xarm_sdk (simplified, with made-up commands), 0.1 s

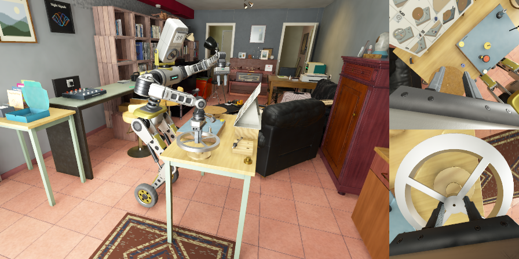R 437 -324 93, 0 0 -100, 8 -100 0, 45. L 382 267 308, 17 -19 -97, -77 -64 0, 43. Base. Camera 837 -1321 581, -36 85 -37, 92 40 2
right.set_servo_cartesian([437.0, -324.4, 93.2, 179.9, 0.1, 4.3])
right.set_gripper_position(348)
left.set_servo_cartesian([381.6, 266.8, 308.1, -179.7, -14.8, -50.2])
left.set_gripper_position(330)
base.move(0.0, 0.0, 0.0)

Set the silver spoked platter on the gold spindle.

right.set_servo_cartesian([427.9, -293.5, 127.2, 179.9, 0.1, 8.3])
right.set_gripper_position(249)
left.set_servo_cartesian([381.3, 267.1, 308.1, -179.7, -14.9, -50.2])
